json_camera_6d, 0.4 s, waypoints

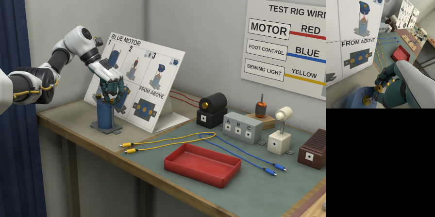R -171 -33 1398, -2 93 37, 94 14 -30, 13, tips 14 32 124, 24 59 125, 6 61 126, -10 40 64, -21 39 58. Base. Camera 1477, 2 -93 -38
{"arm": {"position": [-0.171, -0.033, 1.398], "rotation": [0.333, -0.345, 0.878, 0.943, 0.140, -0.302], "gripper": 0.013, "thumb": [0.014, 0.032, 0.124], "index": [0.024, 0.059, 0.125], "middle": [0.006, 0.061, 0.126], "ring": [-0.010, 0.040, 0.064], "little": [-0.021, 0.039, 0.058]}, "base": [0.000, 0.000, 0.000]}

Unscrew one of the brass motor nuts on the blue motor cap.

{"arm": {"position": [-0.171, -0.032, 1.397], "rotation": [-0.248, -0.368, 0.896, 0.969, -0.076, 0.237], "gripper": 0.000, "thumb": [0.016, 0.044, 0.121], "index": [0.023, 0.055, 0.124], "middle": [0.006, 0.056, 0.123], "ring": [-0.010, 0.040, 0.060], "little": [-0.020, 0.040, 0.055]}, "base": [0.000, 0.000, 0.000]}
